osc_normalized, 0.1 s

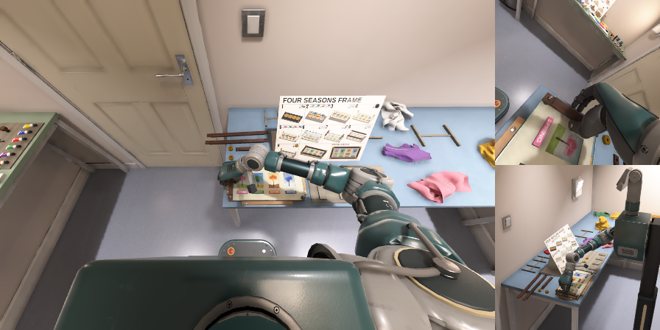R 390 73 823, 4 1 -100, -3 100 1, 24, tips 14 26 125, 24 66 126, 6 66 126, -10 42 56, -22 41 51. Base. Head 0 62. Camera 117 -3 1495, 47 0 -88, 0 -100 0

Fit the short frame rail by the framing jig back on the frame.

[0.000, 0.000, 0.000, 0.000, 0.000, 0.000, 0.28, 0.000, 0.000, 0.000, 0.000, 0.000, 0.000, 0.000, 0.000, 0.000, 0.000, -0.007, 0.028, -0.005, 0.010, 0.009, 0.000, 0.000, 0.000, 0.000, 0.000]
